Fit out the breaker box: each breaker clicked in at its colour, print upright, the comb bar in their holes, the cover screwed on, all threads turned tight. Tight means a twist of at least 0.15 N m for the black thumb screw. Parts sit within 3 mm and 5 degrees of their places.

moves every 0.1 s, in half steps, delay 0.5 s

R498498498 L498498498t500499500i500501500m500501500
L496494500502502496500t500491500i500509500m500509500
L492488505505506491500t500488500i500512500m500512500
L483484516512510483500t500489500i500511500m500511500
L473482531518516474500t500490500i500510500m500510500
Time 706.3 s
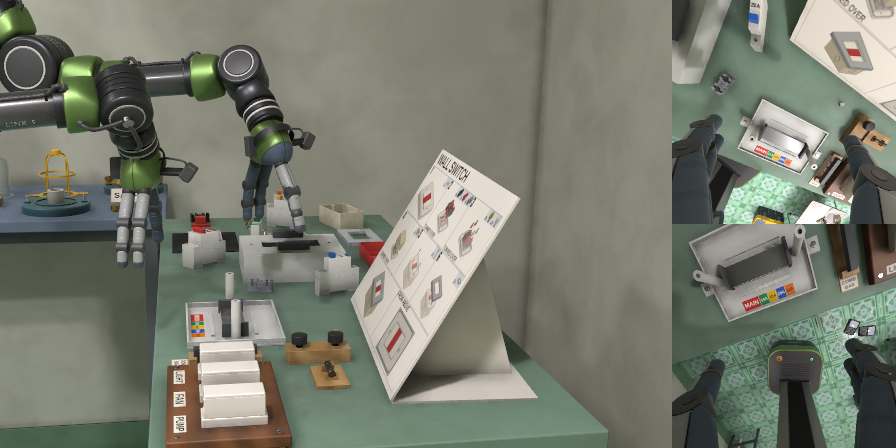C513 R427585573501600501493501400126t500425646i512574647m488574647e343528529 L475578595507600499555495417126t500575645i512426647m488426647e374521619

L462482546519520468500t500488501i500509501m500509501
L453484557521522466500t500498500i500502500m500502500
L450488565519522464500t500492500i500507500m500507500
L447494570519522464500t500477499i500518500m500518500
L447498574518522462500t500494500i500504500m500504500
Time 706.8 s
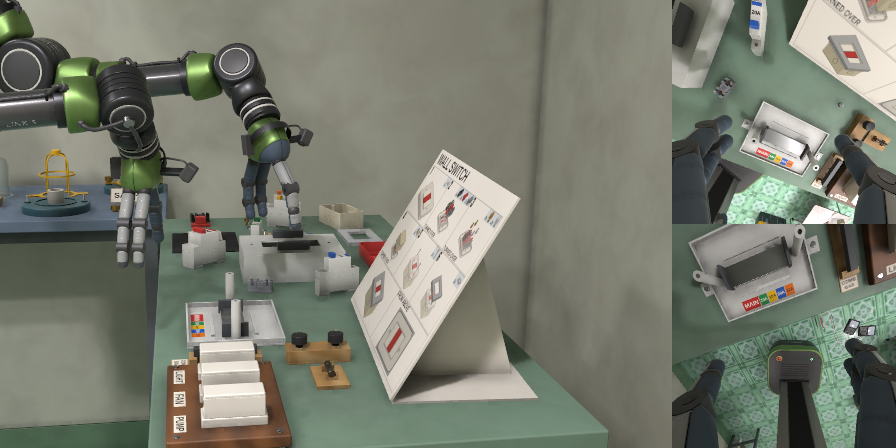C513 R428585573501600501493501400126t500425646i512574647m488574647e343528529 L474577597513599502552495415106t500562646i512439647m488439647e369525619

L445500574516522462500t500509499i500494499m500494499
L445504574516520462500i500489499m500489499
L447508574514520460500
L447514572512520461500
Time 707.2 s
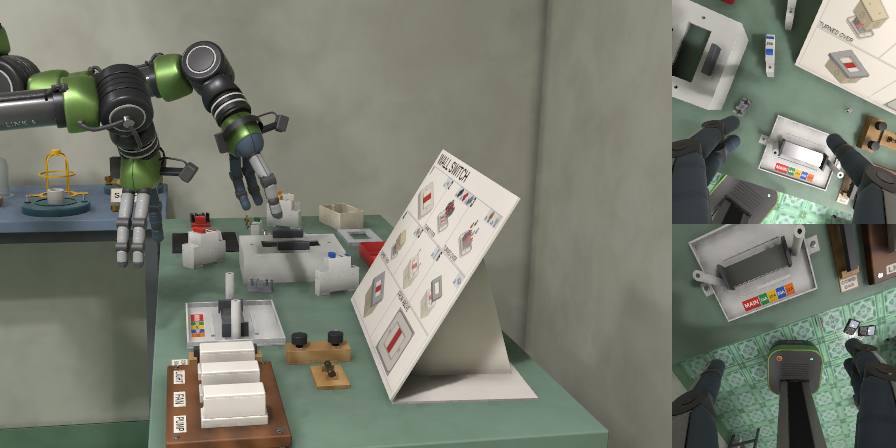C513 R427585573501600501493501400126t500425646i512574647m488574647e343528529 L467574606533594510540496408088t500553646i512447647m488447647e354533622

L451520569512522461500
L454530563510522461500
L461538554508520461500
L470540539507516467500
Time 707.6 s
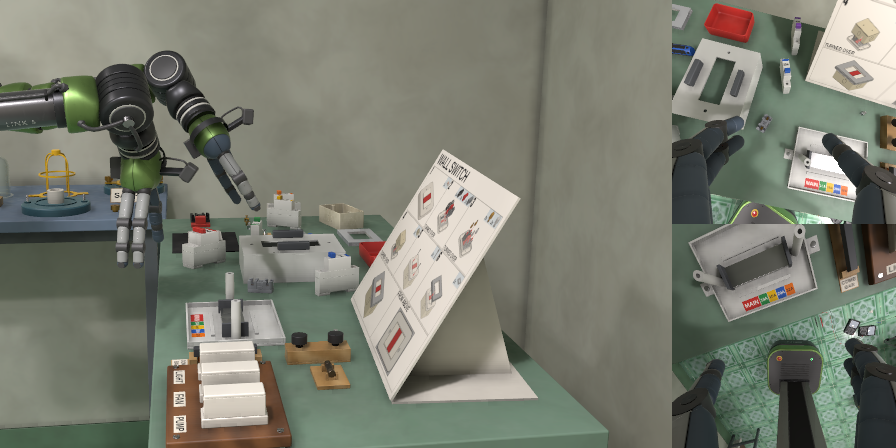C513 R427585573501600501493501400126t500425646i512574647m488574647e343528529 L459575619554583513528497404092t500555646i512446647m488446647e336538625

L480536524506512475500
L491524513504508483500
L494514505
hold
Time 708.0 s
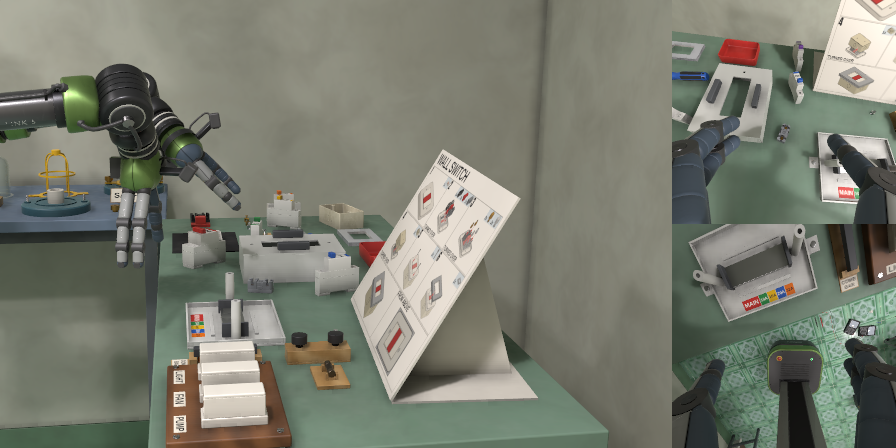C513 R427585573501600501493501400126t500425646i512574647m488574647e343527529 L452578630572569510515498401095t500557645i512444647m488444647e323539625

hold
hold
hold
hold
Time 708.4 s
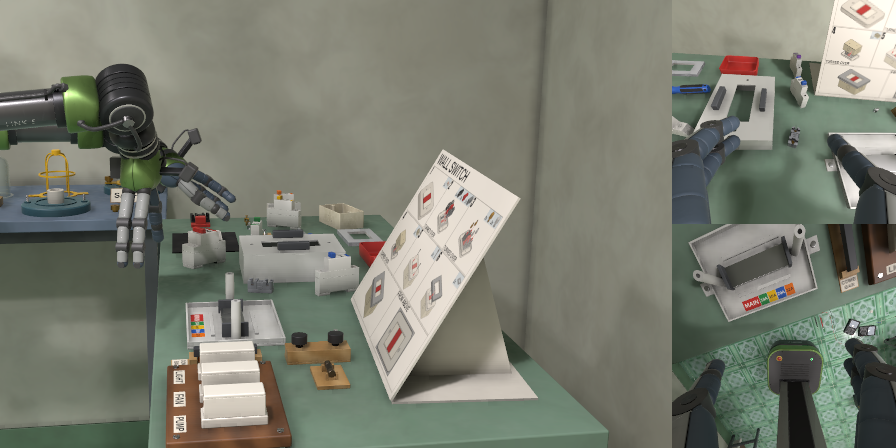C513 R427585573501600501493501400126t500425646i512574647m488574647e343527529 L449584634581558506508500400095t500557645i512444647m488444647e320540624

L498498496
L497496494
hold
hold
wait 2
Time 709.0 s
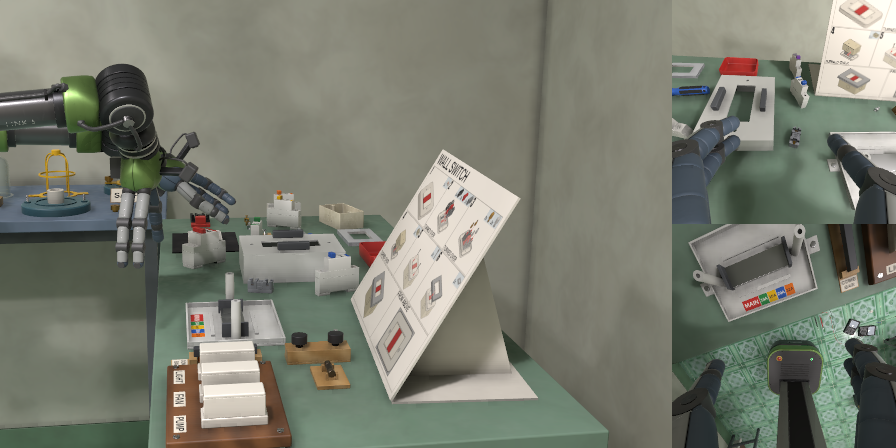C513 R427585573501600501493501400126t500425646i512574647m488574647e343527529 L449584634582557506508500400095t500557645i512444647m488444647e320540624

B501503502
B503509506
B506518511
B509527516
B512536521
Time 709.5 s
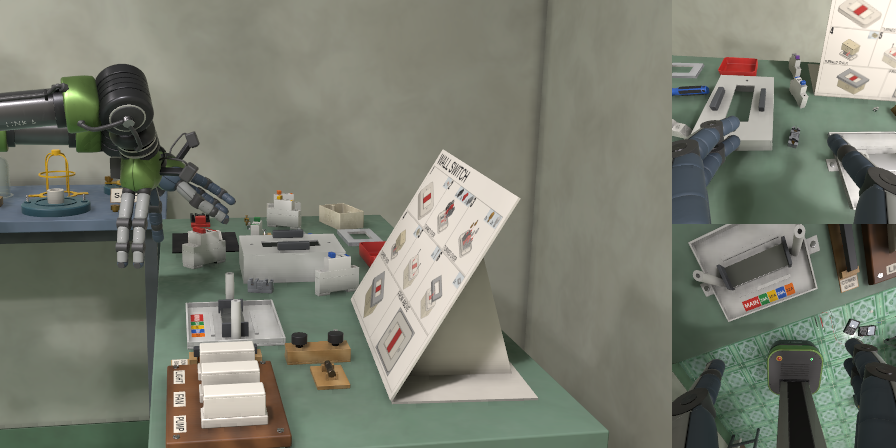C513 R427585573501600501493501400126t500425646i512574647m488574647e343527529 L449584634582557506508500400095t500557645i512444647m488444647e320540624

B514544526
B515550530
B516555533
B517558536
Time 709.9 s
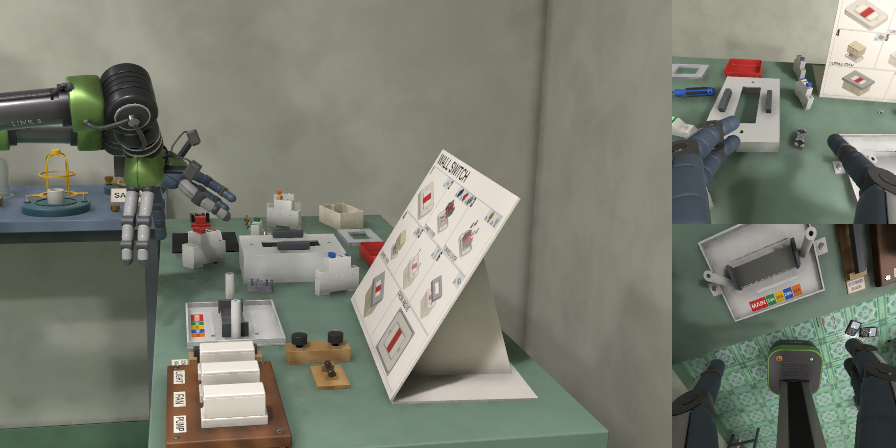C513 R430585579501600501495501400126t500425646i512574647m488574647e348527537 L450583641582557508510500401095t500557645i512444647m488444647e322540632

B518560537
B518561537
B518560536
B518558535
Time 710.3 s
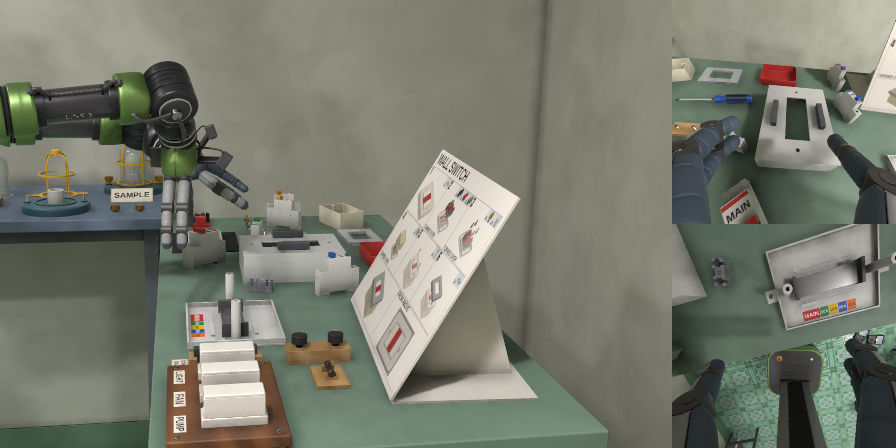C513 R439585610501600501503501400126t500425646i512574647m488574647e361527562 L454584673580558515518500402095t500557645i512444647m488444647e326540654

B517555534
B515550531
B513543527
B512536522
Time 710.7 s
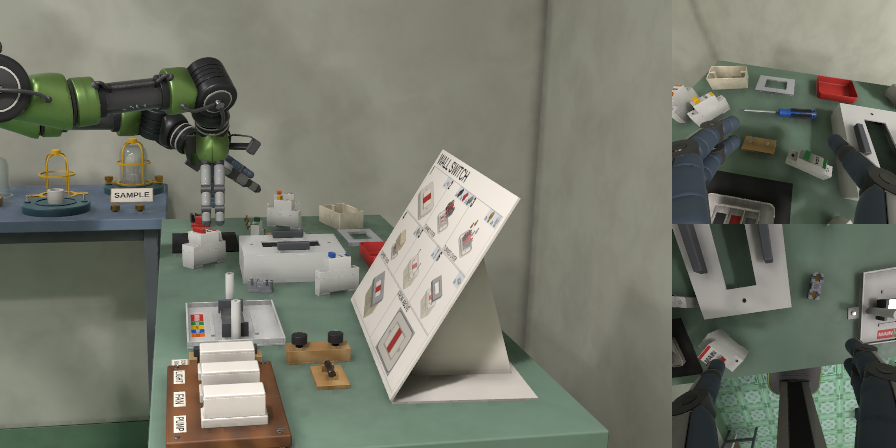C513 R445585652500600501515501401126t500425646i512574647m488574647e374527595 L453584716578557524529500404095t500557645i512444647m488444647e329540682

B509528517
B506519512
B503510506
L497496494
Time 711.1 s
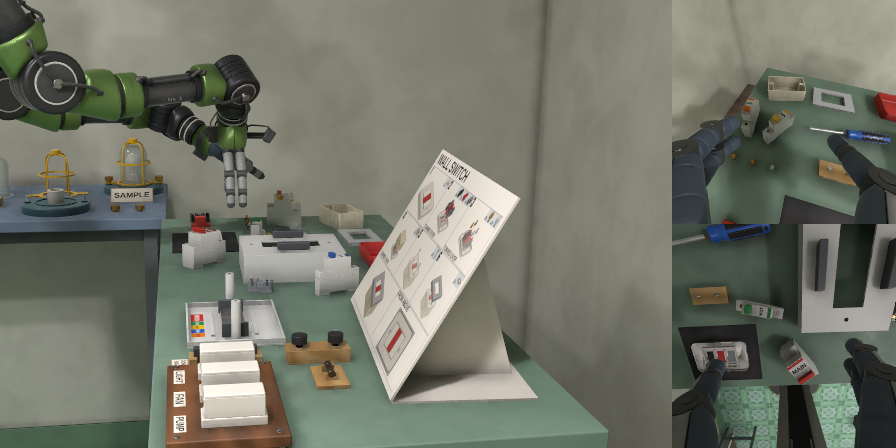C513 R448585689500600501524500403126t500425646i512574647m488574647e381528623 L450584753576558531538500408095t500557645i512444647m488444647e329540706

hold
hold
hold
hold
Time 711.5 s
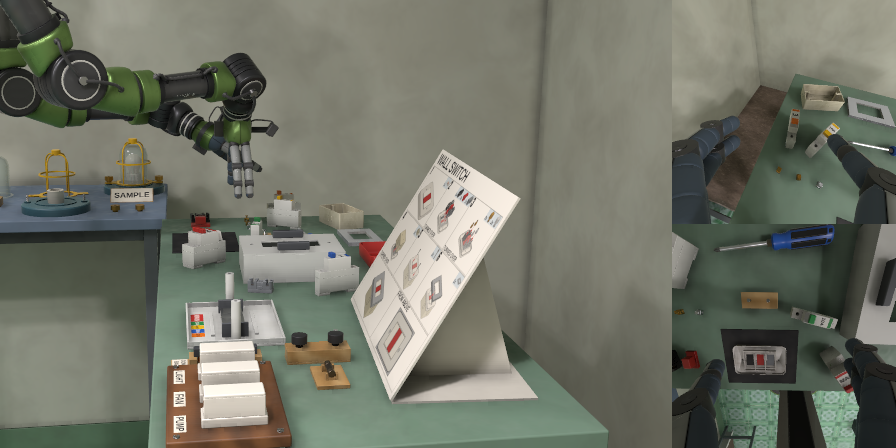C513 R448585706500600501529500404126t500425646i512574647m488574647e384528635 L446584771574558535542500409095t500557645i512444647m488444647e328540716

R498498500506502497500t500504500i500496500m500496500
R498498496513506493500t500512500i500488500m500488500
R497496492525512487500
R497494490532516483500t500511499i500490499m500490499
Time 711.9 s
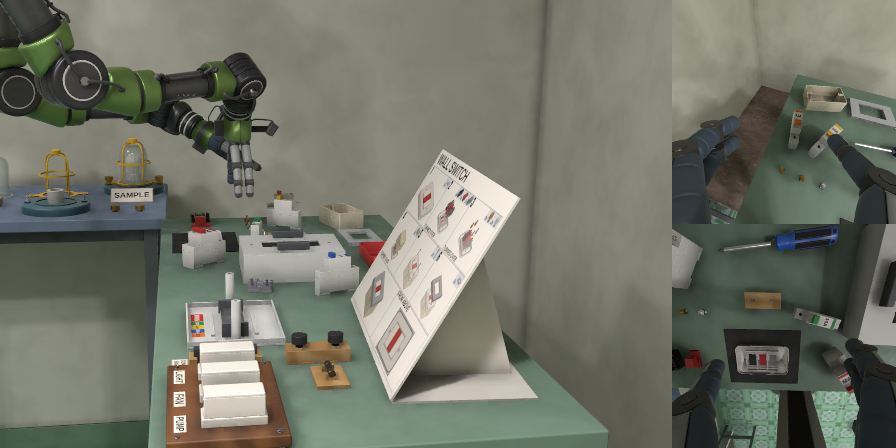C513 R448585705500600501529501404126t500425646i512574647m488574647e384527635 L446584770574557535542500409095t500557645i512444647m488444647e328540716

R497494488538520482500t500511499i500489499m500489499 L497496494
R499494490540524482500t500511500i500489500m500489500
R501496490539526484500t500512500i500488500m500488500
R503496490539528486500t500513500i500487500m500487500
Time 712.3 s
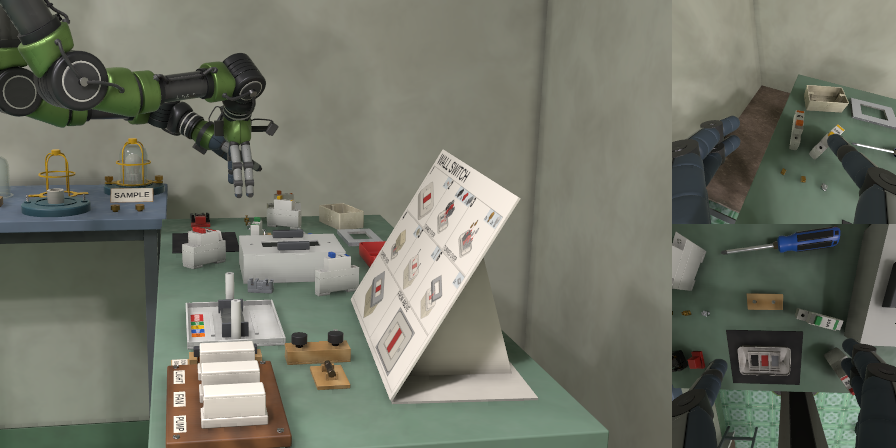C513 R448585706502600505527504404115t500433646i512565647m488565647e381530632 L446584771574558535542500409095t500557645i512444647m488444647e328540716

R503498490537530486500t500512500i500488500m500488500
R503498488537532488500t500512500i500488500m500488500
R503498486535534488500t500512500i500488500m500488500
R503498486533536491500t500511500i500488500m500488500
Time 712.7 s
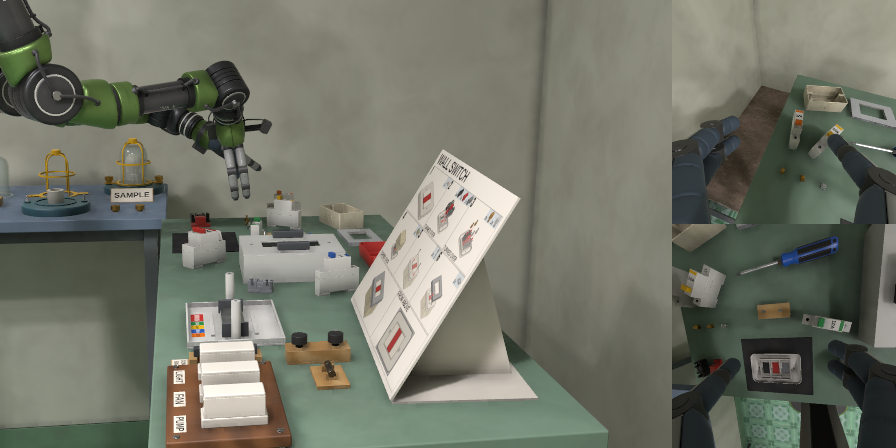C513 R448584705514596525517523404089t500447645i512552646m488552646e371535623 L446584770574557535542500409095t500557645i512444647m488444647e328540716

R503498488531538491500t500510498i500492499m500492499
R503498488529538493500t500502500i500498500m500498500
R505498487527540493500t500509498i500493499m500493499
R505500487526542495500t500520494i500484496m500484496
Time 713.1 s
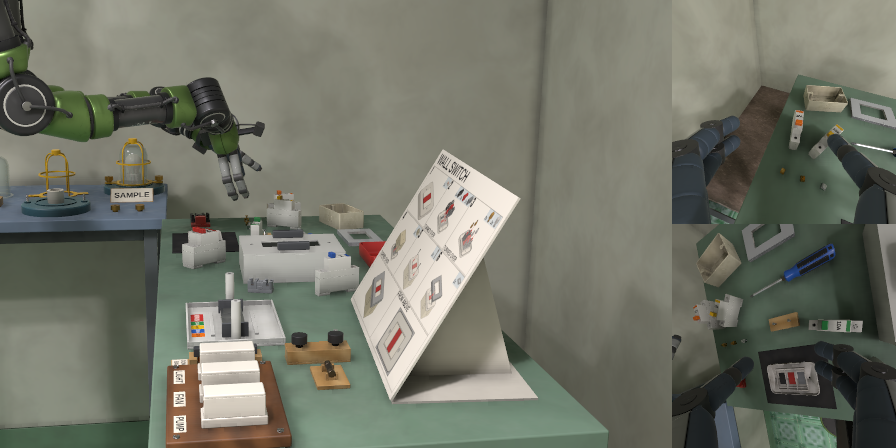C513 R449584704526588541503542409059t500462645i512538647m488538647e362538617 L446584771574557535542500409095t500557645i512444647m488444647e329540716

R505500487522544498500t500504500i500496500m500496500
R507500487520546500500t500492502i500505501m500505501
R507500485516546502500
R509500487514548503500t500493502i500505501m500505501
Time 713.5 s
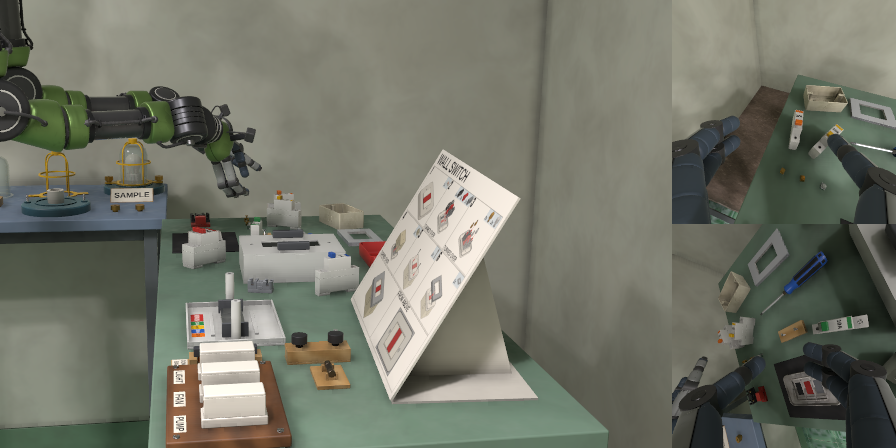C513 R450583703539578549487557419041t500471645i512529646m488529646e355539612 L446584770574557535542500409095t500557645i512444647m488444647e329540716

R507500487513548507500
R507500489509548509500
R507502487505548514500
R509504489504546516500
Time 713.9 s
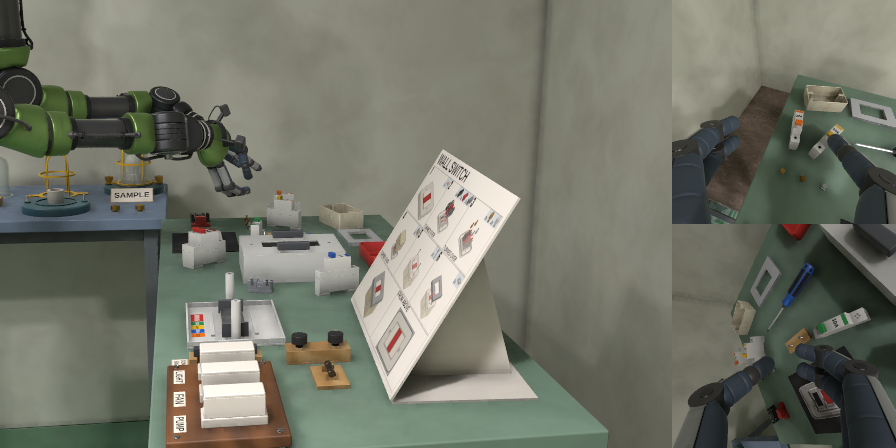C513 R452583701552571547469567433032t500476644i512524646m488524646e351539609 L446584770574557535542500409095t500557645i512444647m488444647e329540716

R507506489502546520500
R509506491500544522500
R507506491496542524500
R507508491495542527500
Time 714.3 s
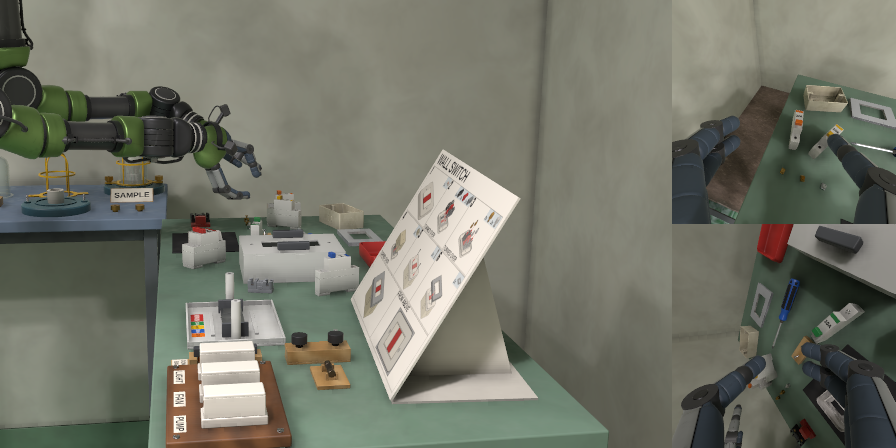C513 R454583699561570537450570449039t500471646i512527646m488527646e351539610 L446584770574557535542500409095t500557645i512444647m488444647e329540716

R505508491495540529500
R507508493493538531500
R507510493491536533500
R507510493489534533500
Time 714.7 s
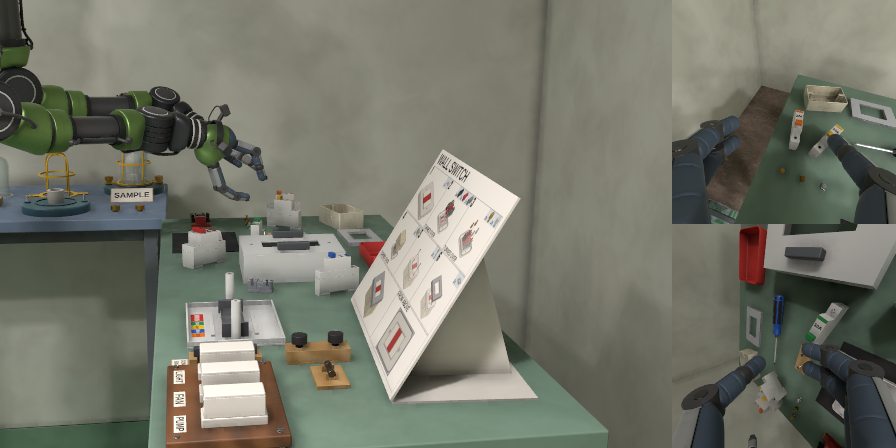C513 R456584697560577522431564465039t500471646i512527646m488527646e354539615 L446584770574557535542500409095t500557645i512444647m488444647e329540716

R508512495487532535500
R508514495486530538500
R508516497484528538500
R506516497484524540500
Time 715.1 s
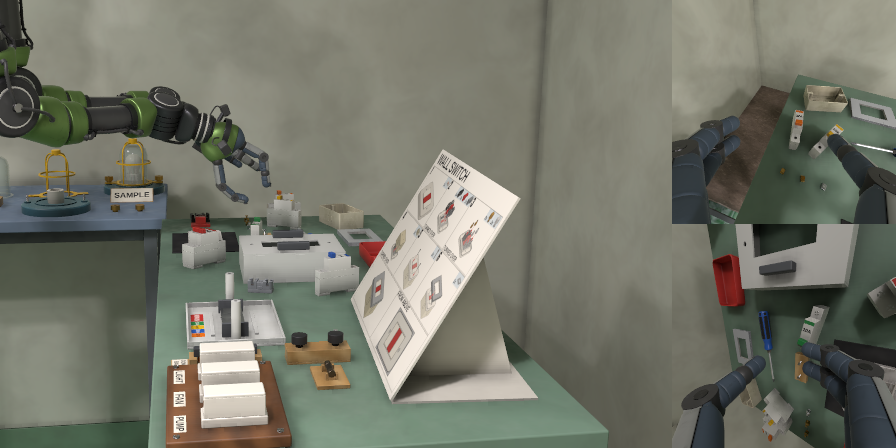C513 R457586695550587507416550480039t500471646i512527646m488527646e361537623 L446584770574557535543500409095t500557645i512444647m488444647e329540716

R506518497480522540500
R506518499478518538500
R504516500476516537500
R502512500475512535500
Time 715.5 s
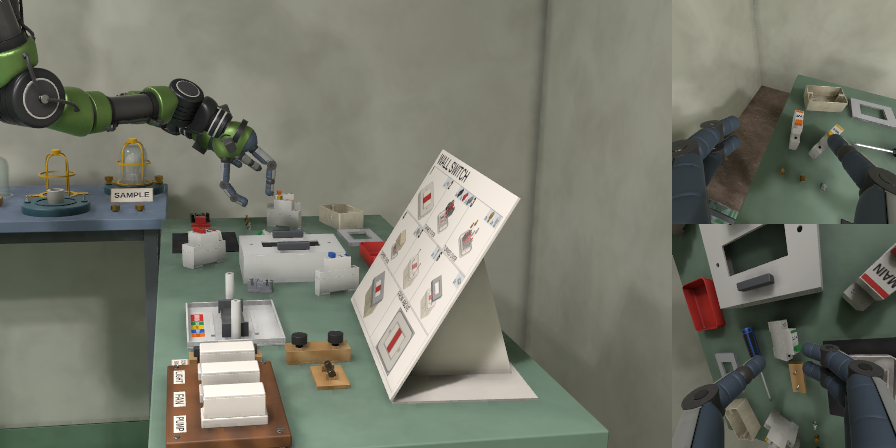C513 R458589694531595493405531493039t500471646i512527646m488527646e370533633 L446584771574557535543500409095t500557645i512444647m488444647e329540716

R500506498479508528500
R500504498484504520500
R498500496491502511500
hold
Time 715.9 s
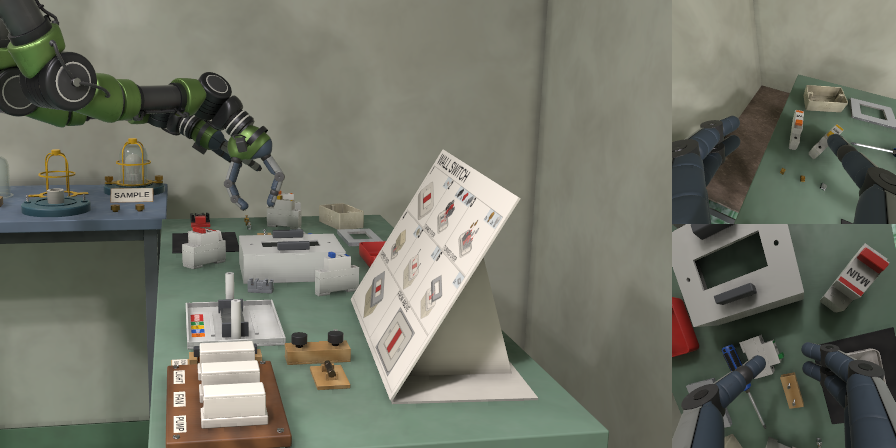C513 R459593694508597479400509503039t500471646i512527646m488527646e381525644 L446584771574557535543500409095t500557645i512444647m488444647e328540716

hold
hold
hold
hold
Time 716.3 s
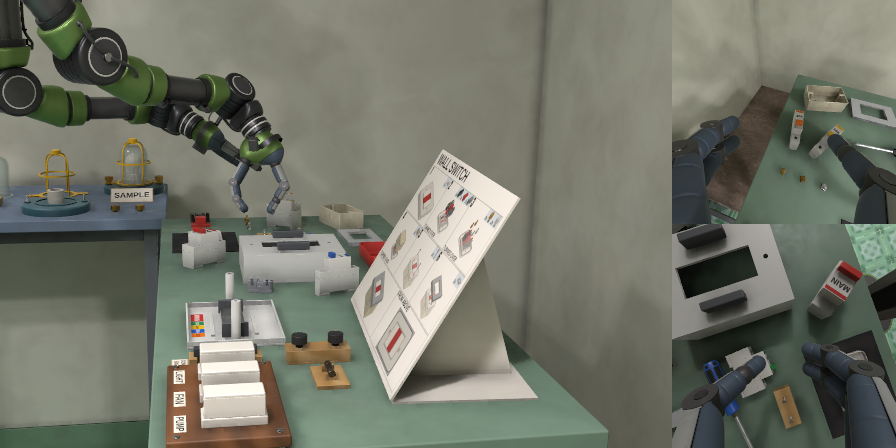C513 R459594694492594467400494508039t500471646i512527646m488527646e390516653 L446584771574558535543500409095t500557645i512444647m488444647e328540716

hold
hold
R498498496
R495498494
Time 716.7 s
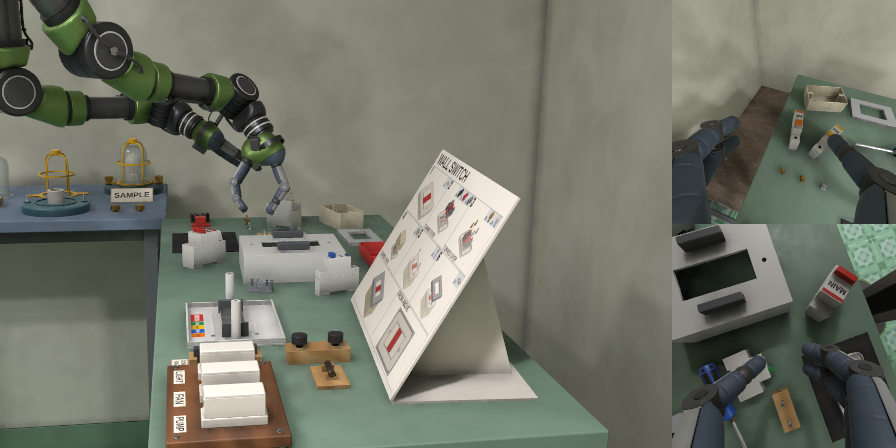C513 R459594694491594466401493508039t500471646i512527646m488527646e390516653 L446584771574557535542500409095t500557645i512444647m488444647e328540716

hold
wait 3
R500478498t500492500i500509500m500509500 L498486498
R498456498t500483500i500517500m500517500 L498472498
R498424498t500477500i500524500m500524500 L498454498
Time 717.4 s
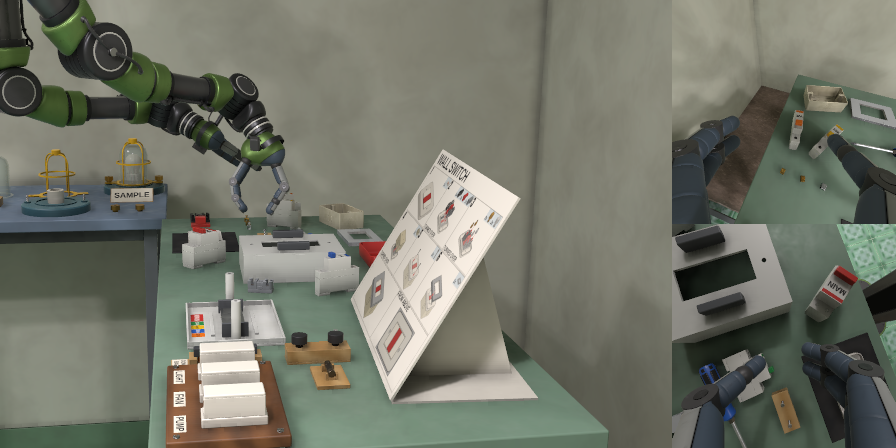C513 R458594694491594466401493508039t500471646i512527646m488527646e389516653 L446584771574557535542500409095t500557645i512444647m488444647e328540716

R498404498t500479500i500521500m500521500 L498446496
R498390496 L498450496
R498392496 L498464496
R498418496
R498450498
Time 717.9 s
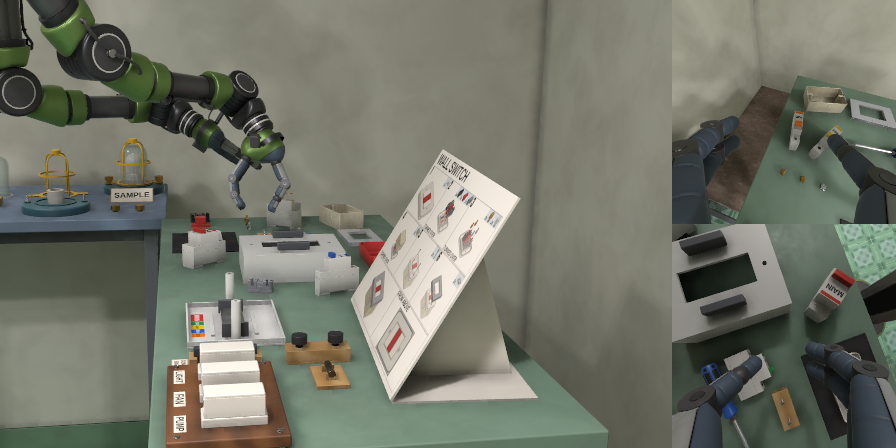C513 R459590694491594466401493508061t500460646i512538647m488538647e388518651 L446582771574557535542500409095t500557645i512444647m488444647e328540715

R498476498
hold
hold
hold
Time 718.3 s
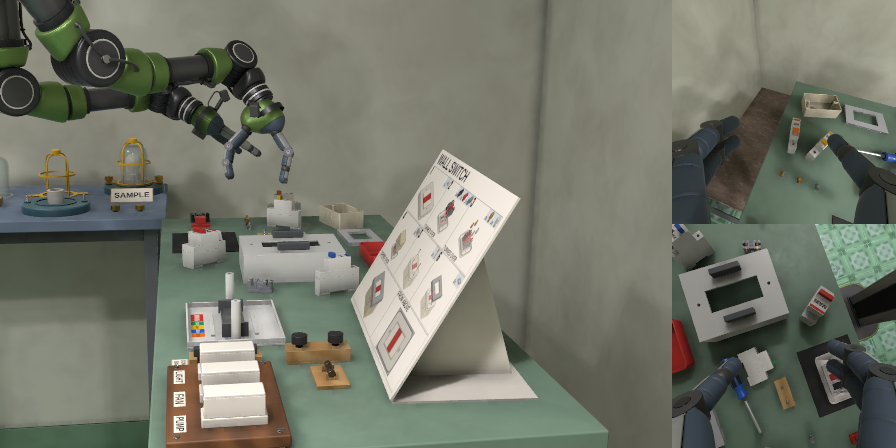C513 R458573694491594467401494508094t500443646i512555647m488555647e387519650 L446574770574557535542500409095t500557645i512444647m488444647e328540715

hold
hold
R498500496
R498508496e504506502 L500506498e502508502
